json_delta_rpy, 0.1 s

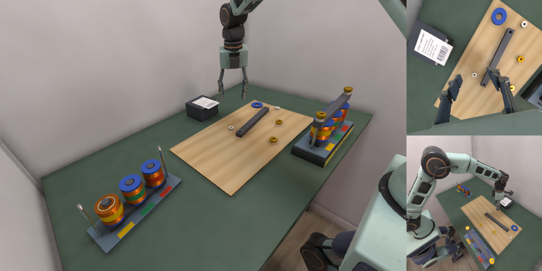R 606 -183 952, 7 -7 -100, -69 -72 0, 72. Base. Camera 130 384 1276, 64 -52 -57, -68 -73 -9

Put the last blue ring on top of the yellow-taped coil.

{"arm": {"position": {"x": 3.2, "y": -24.0, "z": -1.4}}}
